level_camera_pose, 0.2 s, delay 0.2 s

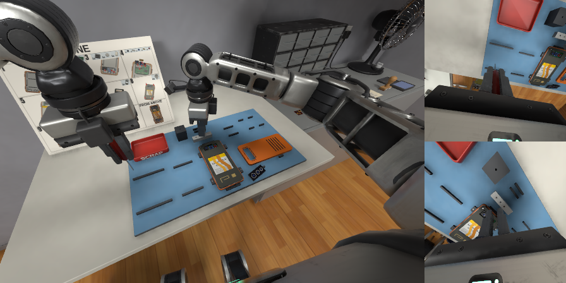R -33 339 359, 0 100 0, 7 0 100, 11. L -182 250 191, 0 100 0, 91 0 41, 12. Base. Head -15 47. Camera 405, 0 74 68, 100 0 0
R492585340500600500507500600011 L454562298500600500591500541012 B500500500 E500500

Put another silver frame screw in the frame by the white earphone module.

R493588345500600500461500592010 L454562298500600500591500541000 E499500
